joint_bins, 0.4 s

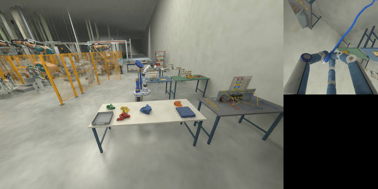R joints -37 -18 -17 64 -20 76 -88, 432 3 658, 84 1 -54, -9 99 -13, 6, tips 0 -15 145, 7 6 144, -5 7 143. Torso joints 507. Base. Camera -170 -2575 1149, 4 90 -43, 100 -6 -4

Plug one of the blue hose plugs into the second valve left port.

128 129 127 128 129 128 127 0 128 128 128 128 128 128 128 128 128 128 28 128 128
